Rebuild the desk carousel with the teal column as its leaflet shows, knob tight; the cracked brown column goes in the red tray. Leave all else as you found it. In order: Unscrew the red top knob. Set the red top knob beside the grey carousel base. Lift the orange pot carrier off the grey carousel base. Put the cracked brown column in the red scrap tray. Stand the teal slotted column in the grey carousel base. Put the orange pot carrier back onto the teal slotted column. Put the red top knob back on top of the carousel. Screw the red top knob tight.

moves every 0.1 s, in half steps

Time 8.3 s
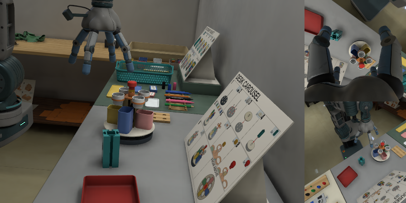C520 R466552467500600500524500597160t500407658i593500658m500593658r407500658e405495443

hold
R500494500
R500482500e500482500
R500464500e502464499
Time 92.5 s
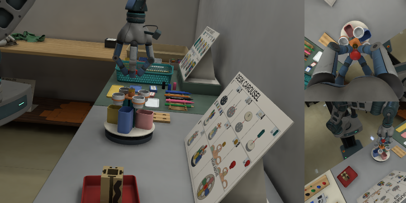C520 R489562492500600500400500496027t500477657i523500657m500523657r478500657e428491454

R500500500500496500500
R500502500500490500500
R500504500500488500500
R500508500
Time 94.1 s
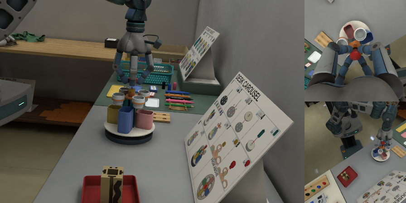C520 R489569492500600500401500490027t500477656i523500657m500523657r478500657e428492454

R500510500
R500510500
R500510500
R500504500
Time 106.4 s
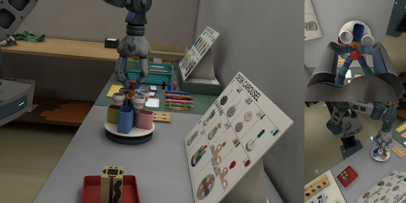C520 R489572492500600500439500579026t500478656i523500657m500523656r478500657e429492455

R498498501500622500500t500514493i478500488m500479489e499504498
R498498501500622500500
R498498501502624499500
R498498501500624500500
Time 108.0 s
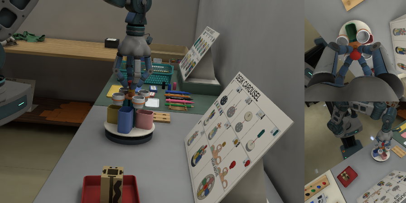C520 R489572492500600500530500405026t500478656i523500657m500523656r478500657e429490455

R500498500499622498500t500503499i494500498m500494498r506500498
R500498500500614500500t500499500i501500500m500501500r499500500
R500500500500572500500t500497500i503500500m500503500r497500500
R500500500500520500500t500496500i504500500m500504500r496500500
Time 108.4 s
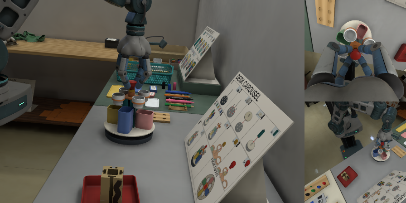C520 R489572492500600500448500415030t500476657i525500657m500525657r476500657e429489455

R500500500500456500500
R500500500500404500500r497500500
R500500500500382500500t500498500i502500500m500502500r497500500e499508496
R500500500500378500500i502500500m500502500
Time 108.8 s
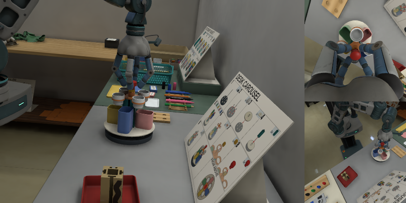C520 R489572492500600500489500401036t500473657i528500657m500528657r473500657e429490455

R499500498500378500500t500498500r498500500
R500500500500376500500
R500500500500376500500t500499501
R500500500500378500500
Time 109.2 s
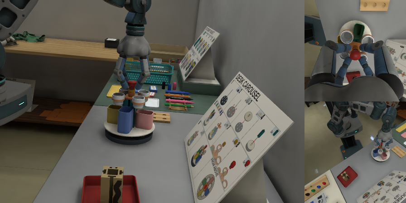C520 R489572492500600500578500438040t500470657i530500657m500529657r470500657e429490455

R500500500500378500500
R500500500500378500500e499506496
R500500500500378500500
R499500498500378500500
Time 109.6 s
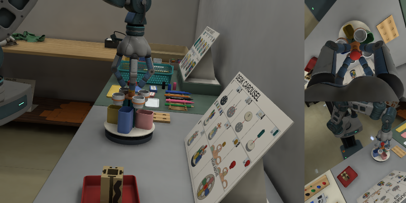C520 R489572492500600501599500511040t500470658i530500657m500529657r470500657e429491454

R500500500500378500500
R500500500498378501500
R500500500498378501500
R500500500500378500500e499508498
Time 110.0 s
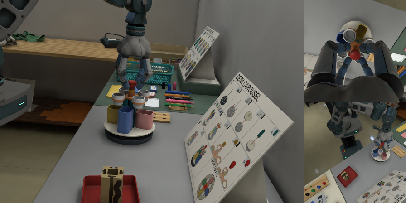C520 R489572492499600500543500590040t500470658i530500657m500529657r470500657e429491454

R500500500500378500500
R500498500500378500500
R499500503500378500500
R498500501500378500500
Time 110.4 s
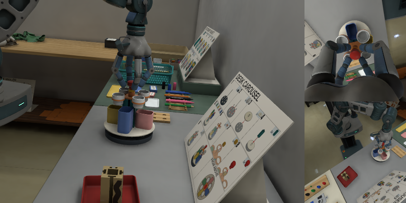C520 R489572492499600500456500590040t500470658i530500657m500529657r470500657e429492454

R499500498499378498500
R500500500499378498500t500506500i495500500m500496500r505500500
R500500500500378500500e499510498
R500498500500386500500t500506500i495500500m500496500
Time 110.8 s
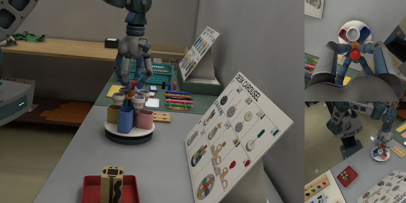C520 R489572492500600500402500522033t500474658i527500657m500527657r473500657e429493454

R499500498500428500500t500506500i495500500m500496500r505500500
R501500502500472500500t500501499i495500500m500496500r505500500
Rt500500499i499500500m500496500r499500500
Rt500506497i494500497m500495498r505500497
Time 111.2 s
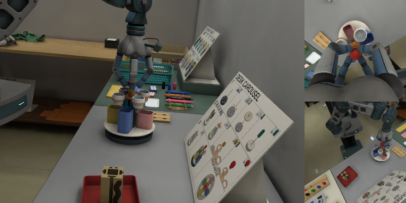C520 R489572492500600499401500489029t500476658i524500658m500524658r476500658e429493454

R500502500502510499500t500513495i485500492m500487493r514500493
R500500500500550500500t500514494i482500491m500484492r518500492
R498500501500596500500
R498500501500618500500t500513494i482500491m500483492r517500492
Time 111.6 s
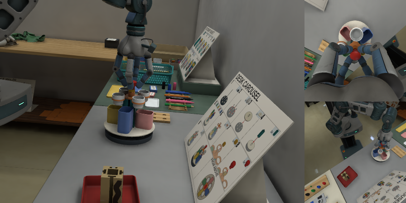C520 R489572492500600500403500525026t500478657i523500657m500523657r477500657e429493454

R498500501500622500500t500514494i480500490m500481491r519500491
R498500501500622500500t500516493i477500488m500479489r521500489
R498500501500622500500t500517492i476500487m500478488r522500488e500502500
R498500501500622500500
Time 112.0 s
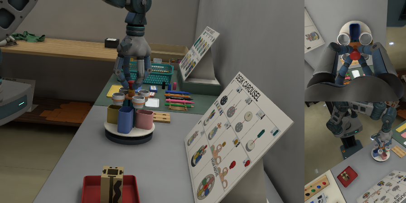C520 R489572492500600500458500591026t500478657i522500657m500523657r477500657e429492454

R500500500501622502500
R501500502501622502500
R501500502500624500500
R500500500500624500500
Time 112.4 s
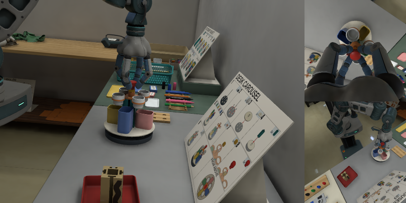C520 R489572492500600500545500589026t500478657i522500657m500523657r477500657e429491455

R500500500502622499500e499500496
R500500500500622500500
R500500500500622500500
R501500502500622500500
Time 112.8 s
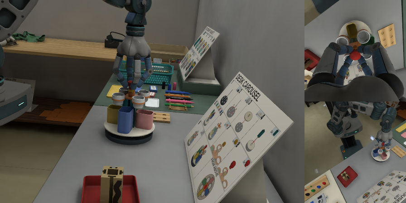C520 R489572492500600500598500520026t500478657i522500657m500523657r477500657e429491455

R500500500502622499500e499502496
R500500500502624499500
R500500500500624500500
R500500500500622500500
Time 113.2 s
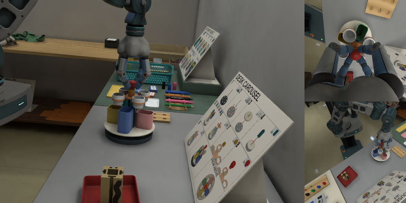C520 R489572492500600500576500435026t500478657i522500657m500523657r477500657e429491455

R500500500500622500500
R500500500500622500500
R500500500500622500500t500512495i482500491m500483492r517500492e500502500
R500500500500622500500t500504499i494500498m500494498r506500498
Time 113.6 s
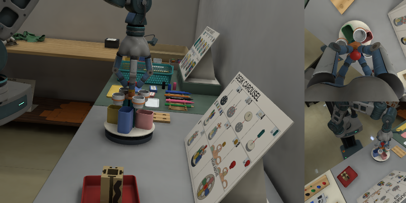C520 R489572492500600500498500400026t500478657i522500657m500523657r477500657e429490455

R500500500500614500500t500499500i501500500m500501500r499500500
R500500500500574500500t500497500i503500500m500503500r497500500
R498500501499520498500t500495499i505500499m500505499r495500499
R498500501500454500500t500493500i506500500m500506500r494500500
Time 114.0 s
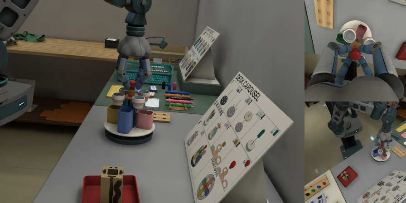C520 R489572492500600500447500415032t500475657i526500657m500526657r474500657e429490455

R500500500500404500500t500495500m500504500r496500500
R502500499500382500500i502500501m500502501r498500501
R500500500500378500500
R500500500500378500500e499506496
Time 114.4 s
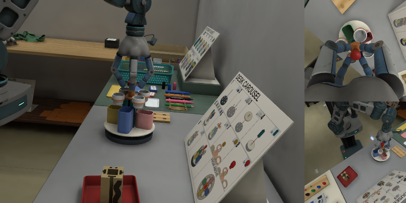C520 R489572492500600500522500402041t500470657i530500658m500530657r470500657e429490455

R500500500500378500500
R499500498500378500500
R500500500500378500500
R500500500500378500500
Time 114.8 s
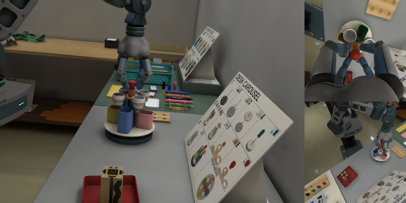C520 R489572492500600500590500456041t500470657i530500658m500530658r470500658e429490455

R500500500500378500500e499508496
R500500500500378500500
R500500500500378500500
R500500500500376500500
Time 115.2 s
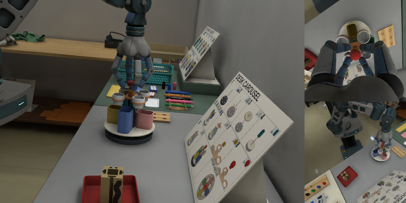C520 R489572492500600501590500543041t500470657i530500658m500530658r470500658e429491454

R500500500500376500500
R500500500500378500500
R500500500499378498500
R500500500499378498500e497510499
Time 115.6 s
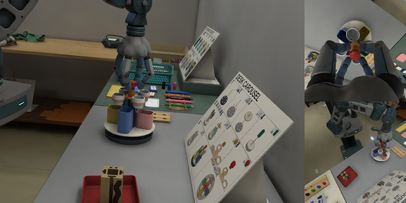C520 R489572492500600501522499598041t500470657i530500658m500530658r470500658e429491454

R498498501500378500500
R500500500500378500500
R501500502500378500500
R500500500499378498500
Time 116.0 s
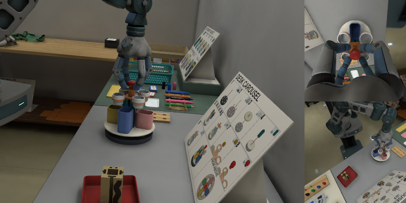C520 R489572492499600500437499578041t500470657i530500658m500530658r470500658e429493454

R499498498499378498500t500505500i494500500m500495500r505500500
R500500500500378500500
R500500500500386500500t500505500i494500500m500495500r505500500
R500500500500428500500t500505500i494500500m500495500r505500500
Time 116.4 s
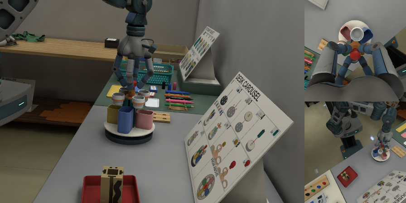C520 R489572492499600500401499511033t500474657i525500658m500526658r474500658e429492454

Rt500505500i499500499m500495500r505500500
R500500500499496498500t500499500m500495500r501500500
Rt500504498i492500496m500494497r506500497
R500500500500500500500t500509496i482500493m500486493r514500493
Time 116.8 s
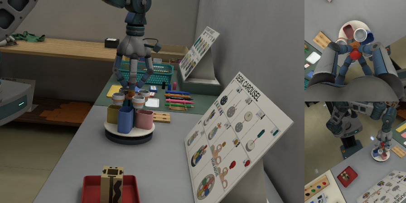C520 R489572492500600500401500489029t500475658i525500658m500523658r476500658e429492454

Rt500513494i479500491m500483491r518500491
R500500500
R500500500500508500500m500482491r518500491
R500500500500548500500i480500491
